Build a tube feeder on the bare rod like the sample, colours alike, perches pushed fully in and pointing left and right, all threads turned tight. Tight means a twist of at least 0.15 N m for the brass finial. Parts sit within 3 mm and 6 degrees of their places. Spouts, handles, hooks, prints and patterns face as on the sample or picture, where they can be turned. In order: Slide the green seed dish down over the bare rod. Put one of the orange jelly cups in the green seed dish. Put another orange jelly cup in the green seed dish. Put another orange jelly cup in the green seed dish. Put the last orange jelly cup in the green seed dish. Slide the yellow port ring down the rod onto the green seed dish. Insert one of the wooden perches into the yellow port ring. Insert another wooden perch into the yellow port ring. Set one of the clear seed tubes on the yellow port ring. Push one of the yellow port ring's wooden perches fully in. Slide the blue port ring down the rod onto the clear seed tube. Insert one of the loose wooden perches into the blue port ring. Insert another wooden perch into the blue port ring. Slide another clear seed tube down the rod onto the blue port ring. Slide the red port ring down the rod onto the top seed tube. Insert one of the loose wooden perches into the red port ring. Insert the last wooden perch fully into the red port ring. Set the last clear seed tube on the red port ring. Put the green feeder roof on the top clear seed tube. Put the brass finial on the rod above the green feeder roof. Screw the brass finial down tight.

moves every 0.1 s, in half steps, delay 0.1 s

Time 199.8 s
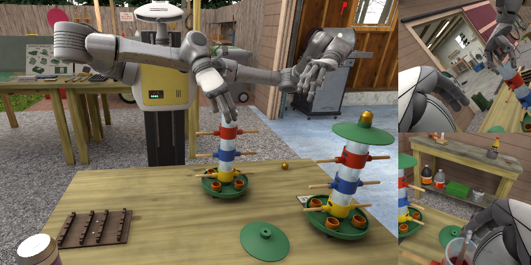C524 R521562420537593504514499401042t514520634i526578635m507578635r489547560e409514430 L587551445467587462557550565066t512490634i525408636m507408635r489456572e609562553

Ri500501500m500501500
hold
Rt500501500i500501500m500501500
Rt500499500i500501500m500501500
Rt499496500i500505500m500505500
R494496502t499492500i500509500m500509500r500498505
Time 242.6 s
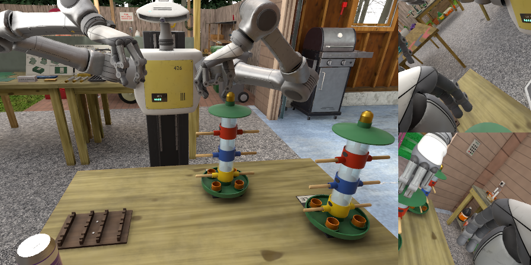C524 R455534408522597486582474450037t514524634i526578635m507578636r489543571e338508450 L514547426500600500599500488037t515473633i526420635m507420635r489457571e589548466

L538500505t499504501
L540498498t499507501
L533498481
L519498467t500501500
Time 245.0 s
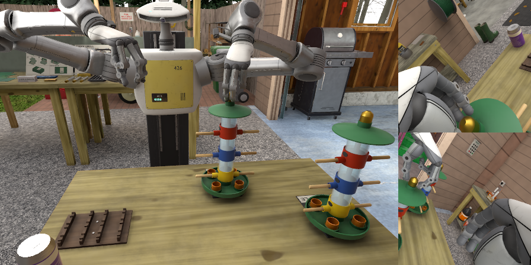C524 R455534408522597486582474449037t514524634i526578635m507578636r489543571e338507451 L522547420500600501503499600028t515472634i525427636m507427635r489457571e598531479

L500496503499438498500t501494500i500504500m500504500e473442480
L500498503499472498500i500506500m500505500e490464497
L502498503m500505500e499480506
L502498503500510500500t500496498i500502499m500501499e505488514
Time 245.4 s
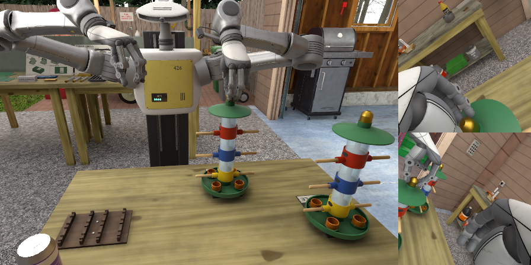C524 R455534408522597486582474449037t514524634i526578635m507578636r489543571e338507451 L522547420500600500475500597019t516467635i526432636m507432636r489457571e595521478

L501500502500548500500t501490497i499503498m500502498r500500497e526512533
L501498502500584500500t501488496i499504498m500503498
L504498502500600500500t501484495i499506498m500506497r500500497
L503498500498604501500t501483494i499507498m500507497r500500497
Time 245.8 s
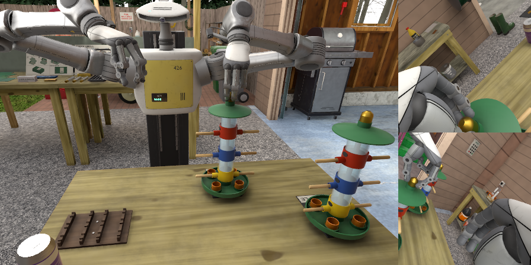C524 R455534408522597486582474450037t514524634i526578635m507578636r489543571e338507451 L522547420501600501535499594016t516465633i525433635m507432634r489457568e602526486

L503496500500604503500t501483495i499508498r500500497
L500496500500602503500t501483495r500500497
L500496500500602500500t501484495m499508498r500499497
L500496500500604500500t501483495r500499497
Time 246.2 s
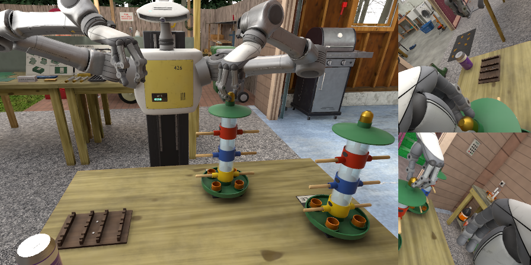C524 R455534408522597486582474449037t514524634i526578635m507578636r489543571e338507451 L522547420501600500586499552015t516465634i526433635m507432634r489456564e602533485

L497498500501604502500t501484494m500508497r500499497
L498496501501596502500t501483495m500507497r500499498
L498496501500562500500t501484495
Lt501484495r500498499
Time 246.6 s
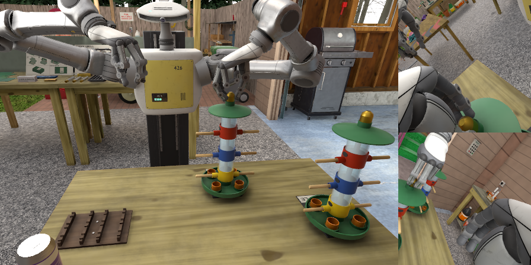C524 R455534408522597486582474449037t514524634i526578635m507578636r489543571e338507451 L522547420500600500600500490015t516465634i526434635m506433634r489455561e595537473

L497496502500504500500t500484495
Lt500485495i499506498m500506497
Lt500488496i499505498m500505498
Lt500496499i500502500m500502500
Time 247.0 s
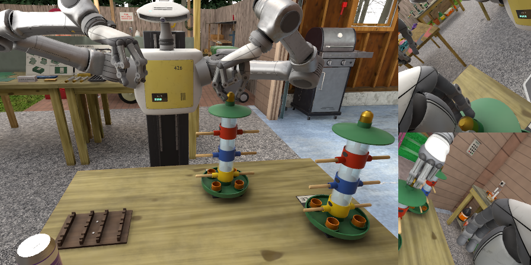C524 R455534408522597486582474449037t514524634i526578635m507578636r489543571e338507451 L522547420500600500599500488016t516465634i526434635m506433634r489453560e594537473

L498496501500498500500t500501500i500499500m500499500
L498498501500494500500
L498498501500484500500i500499500m500499500
L500498503500452500500t500500499i500499500m500499500
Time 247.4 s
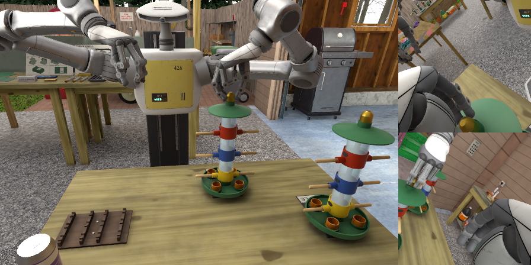C524 R455534408522597486582474449037t514524634i526578635m507578636r489543571e338507451 L522547420500600500600500499020t516468634i526432635m506432635r489453560e595537474

L500498503499418498500t500502500i500497500m500497500
L501498504499404498500
L499498506498402501500t500502500
L498498504498402501500i500499500m500499500r500502503
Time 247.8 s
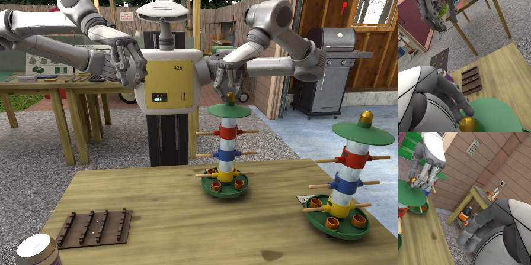C524 R455534408522597486582474449037t514524634i526578635m507578636r489543571e338507451 L522547420501600501582499557024t515470634i526429635m506429635r489453560e603532486

L498498501498400501500i500499500m500499500r500503507
L498498501498400501500t500501500i500499500r500503507
L500498503497402500500i500499500m501499500r500501506
L500498503497402500500m501499501r500500504
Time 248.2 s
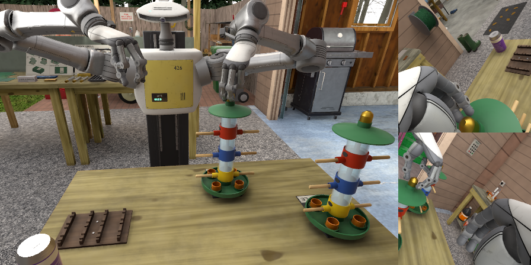C524 R455534408522597486582474449037t514524634i526578635m507578636r489543571e338507451 L522547420500600501522499598026t515471634i526428635m506428635r489457568e602524487

L498498501499406498500t500499501i500501501m500500501r500500503
L498498501499438498500t501496500i500504500m500504500
L500498503499472498500i500505500m500505500
L502498503t500499500i499501500m500501500
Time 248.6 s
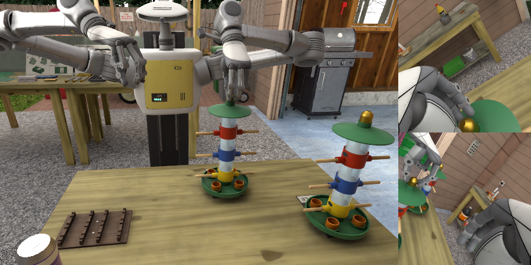C524 R455534408522597486582474449037t514524634i526578635m507578636r489543571e338507451 L522547420499600500474500597021t515469634i526431635m507431635r489457571e596519480

L502498503499508498500t500494498i499502499m500501499r500500499
L500498503502548499500t501487497i499505499m500504498r500500497
L500500503502586499500t502481494i499508497m499507497r500500497
L504498502500600500500t501482494r500500497
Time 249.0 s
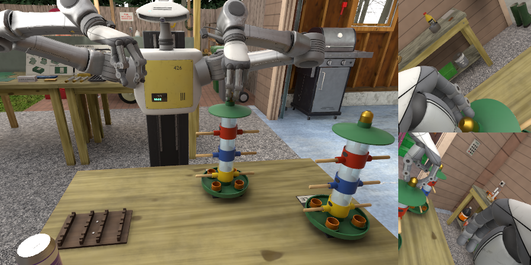C524 R455534408522597486582474450037t514524634i526578635m507578636r489543571e338507451 L522547420501600501507499600017t516466634i525433635m507433634r489457568e600523484

L503498500498602501500t501482494i499509497m500507497r500500497
L502498499500602503500t501483495r500500497
L500498500500604503500t501483495r500500497
L500498500500604503500t501483495r500499497
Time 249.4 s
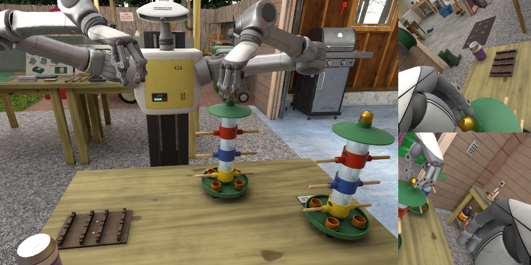C524 R455534408522597486582474449037t514524634i526578635m507578636r489543571e338507451 L522547420501600500574499567016t516465634i526433635m507433634r489457565e603530488

L500498500500604500500t501482495r500499497
L498498501500604500500t501483494
L498498501501596502500t501483494r500499498
L497498502501562502500t501483494
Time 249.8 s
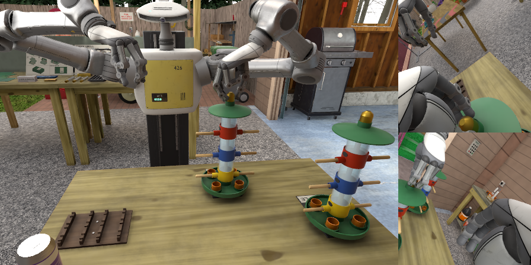C524 R455534408522597486582474449037t514524634i526578635m507578636r489543571e338507451 L522547420500600500600500498016t516465634i526433635m507433634r489455562e596536475

L497496502t501483494r500499499
Lt501483494r499498499
Lt501483494
Lt501487496i499507498m500505498
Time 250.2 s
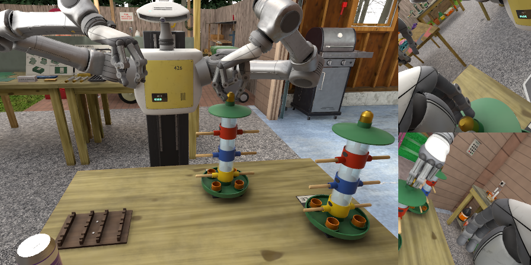C524 R455534408522597486582474449037t514524634i526578635m507578636r489543571e338507451 L522547420500600500599500489016t516465633i526433635m507433634r489453560e595537473

Lt500495499i500502500m500502500r501501500
L497498502500498500500t500501500i500499500m500499500r501501501
L497498502500494500500
L500498503500484500500i500499500m500499500
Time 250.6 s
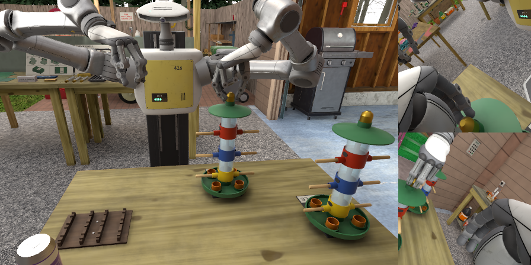C524 R455534408522597486582474449037t514524634i526578635m507578636r489543571e338507451 L522547420500600500600500491020t515468634i526432635m507432634r489454561e595537473

L500498503500452500500t500499500i500498500m500498500
L500498503499420498500t500501500i500497500m500497500
L501498504497404500500m500498500
L501498504498400501500
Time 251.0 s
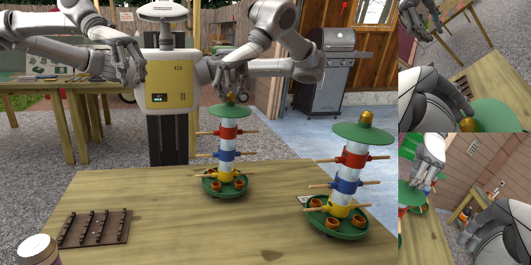C524 R455534408522597486582474450037t514524634i526578635m507578636r489543571e338507451 L522547420501600500591499541023t515469634i526430635m507429634r489454561e601533483

L500498503498400501500t500501500i500499500m500499500r500502504
L498500501498402501500t500501500i500499500r500501506
L498500501498402501500t500502500i500498500m500498501r500501506
L500498503497400500500r500501506
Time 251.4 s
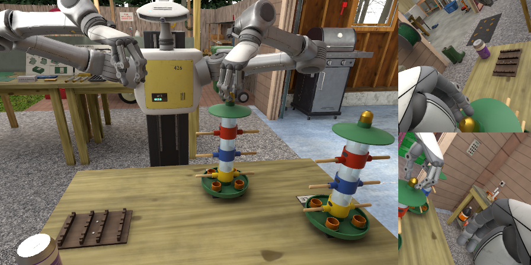C524 R455534408522597486582474449037t514524634i526578635m507578636r489543571e338507451 L522547420500600501539499592026t515470634i526428635m507428635r489455567e603526489

L500496503497400500500
L498498501499406498500t500499500m500501500r500501503
L498498501499438498500t501496500i500503500m500505500
L498496501499472498500r500500501
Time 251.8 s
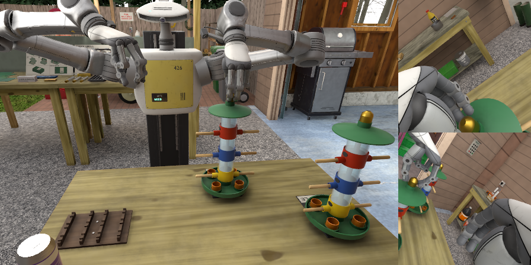C524 R455534408522597486582474449037t514524634i526578635m507578636r489543571e338507451 L522547420499600500477500597025t515470634i526428635m507429635r490457571e596519480

L502498503t501496500i500503500m500504500
L502498503499508498500t500501500i500504500
L500500503499546498500t500498499i499500500e524514530
L500500503502584499500t501492498i499502499m500504498r500500498
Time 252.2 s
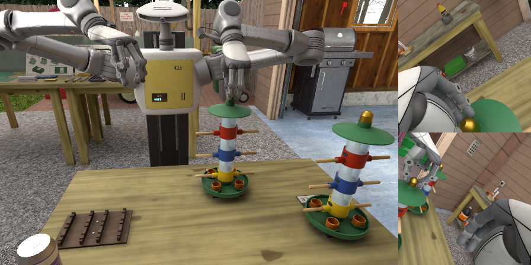C524 R455534408522597486582474449037t514524634i526578635m507578636r489543571e338507451 L522547420500600500488500599020t515469634i526432635m507432636r490457572e598520482

L502498503500602500500t501488497i499503499m499506497r500500497
L504498502500604503500t501488497m499507497r500500497
L503498500501604502500t501487496i499504499m499508497r500500497
L502498499500602500500t501485496i499505499m500509497r500500497
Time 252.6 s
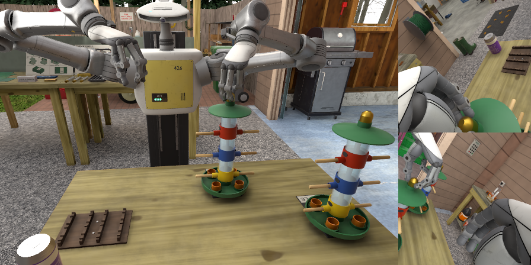C524 R455534408522597486582474449037t514524634i526578635m507578636r489543571e338507451 L522547420501600501568499573017t516466633i525433634m506433635r490457567e604527489

L502498499500602503500t501484495i499506498m500509496r500500497
L500498500500604503500t501483495r500500497
L500498500501604502500t501484495r500499497
L500498500500596500500t501484494r500499497
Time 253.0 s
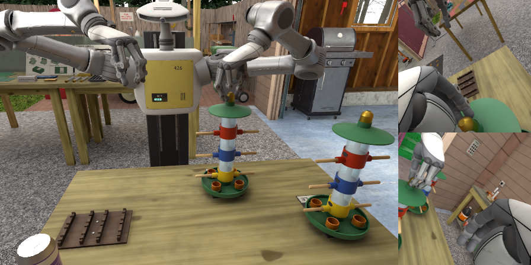C524 R455534408522597486582474449037t514524634i526578635m507578636r489543571e338507451 L522547420500600500599500515016t516465634i525433634m507433635r490456564e599534480

L497496500500560500500t500484495
L497496502500522500500t500485495r500499498
Lt500484495
L498496501t500484495r499499499
